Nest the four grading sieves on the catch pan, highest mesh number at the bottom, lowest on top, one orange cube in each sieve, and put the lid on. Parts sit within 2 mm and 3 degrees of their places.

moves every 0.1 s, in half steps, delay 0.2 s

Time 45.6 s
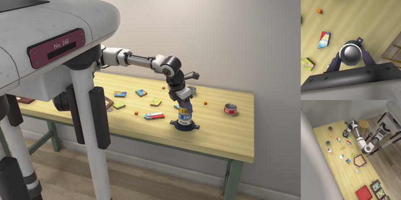C530 R541644487532593518548500412065e441592518

hold
R500496500
R500486500497500501500
R499474502497500503500
R499458502
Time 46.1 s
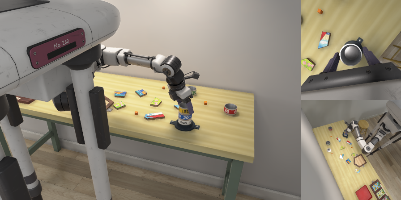C530 R541643487532593518548500412072e441592518

R497448501
R489448504
R483456508
R483468508
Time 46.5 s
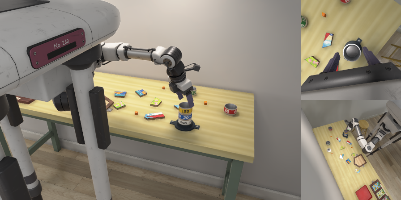C530 R540632488531594516548499412072e440587517

R487482505
hold
R499498502
hold
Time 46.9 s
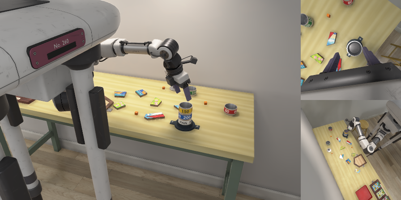C530 R537627489531594516548499412072e437585517

hold
R492504508500494500460
R482506516497488501460
R471510527497480503460e472500499
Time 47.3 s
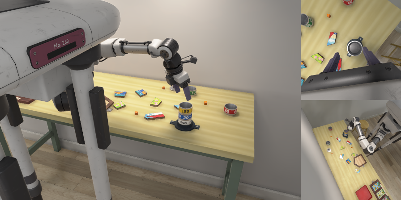C530 R537627489531594516548499412072e437585517

R462512532494476504460e464498498
R454514537494470504500
R447514538494466504500
R439516535496466505500
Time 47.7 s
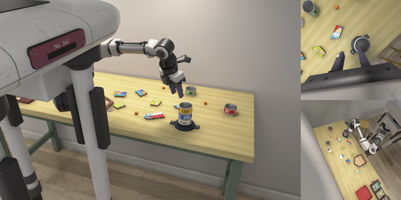C530 R529630496525595518564498423029e429586517

R435516531496466505500
R429516524496466505500
R422516519498466506500e437496484
R413520510498466506500
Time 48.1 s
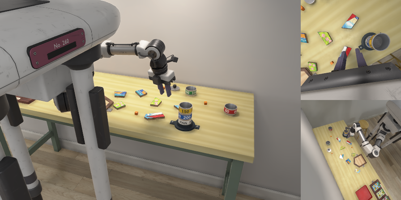C530 R517633502519596520580497440029e420587516

R404526505498466504500
R406540506498470504500
R414556507498476504500
R434562507499484502500
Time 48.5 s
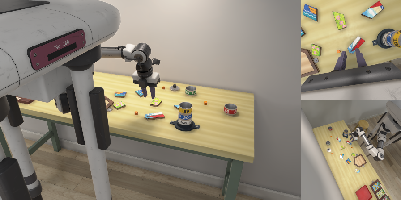C530 R495639505510597523593499464029e400590509

R454560506e452526471
R471548507500498500500e472516479
R482534506500498500500
R492518503
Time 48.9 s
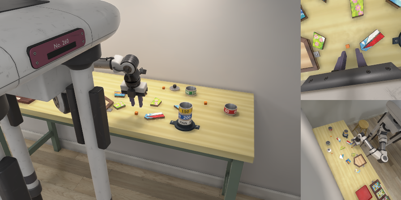C530 R483652506507597523596500471029e389596503

R497506501
hold
hold
hold
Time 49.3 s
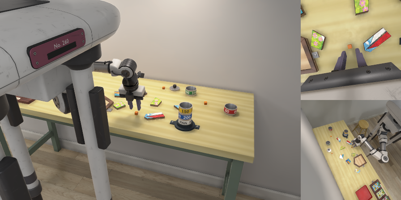C530 R482654507507597523596500472029e388597502

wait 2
R501508509
R502520516
R504528517500498500500
R503532514
R501528507
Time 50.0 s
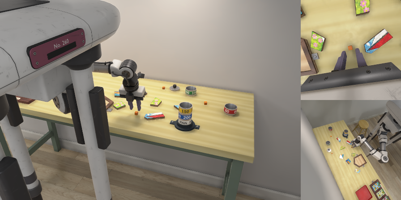C530 R482657509507597523596500472029e388599502

R500522500
R500512500
hold
hold
